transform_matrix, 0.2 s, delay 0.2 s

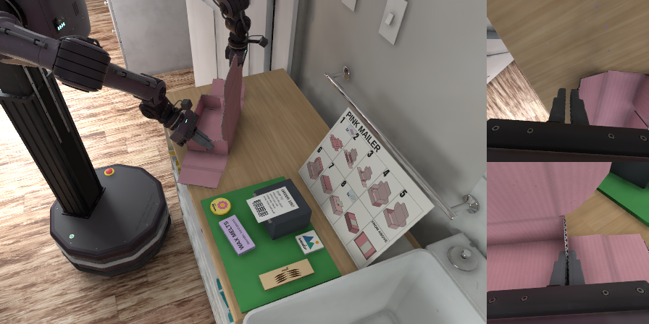R 541 -82 39, 76 1 -65, 1 -100 0, 2. L 563 266 58, 0 1 -100, 3 -100 -1, 7. Base. Camera 810 -889 885, -13 66 -74, 98 20 0
right matrix: 0.645 0.014 0.764 0.541 0.007 -1.000 0.012 -0.082 0.764 -0.002 -0.645 0.039; gripper: 0.002
left matrix: 1.000 0.027 0.004 0.563 0.027 -1.000 0.014 0.266 0.005 -0.014 -1.000 0.058; gripper: 0.007
base: 0.000 0.000 0.000

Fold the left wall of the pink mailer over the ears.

right matrix: 0.643 0.010 0.766 0.541 0.008 -1.000 0.006 -0.083 0.766 0.003 -0.643 0.033; gripper: 0.001
left matrix: 1.000 0.023 0.002 0.563 0.023 -1.000 0.003 0.229 0.002 -0.003 -1.000 0.076; gripper: 0.018
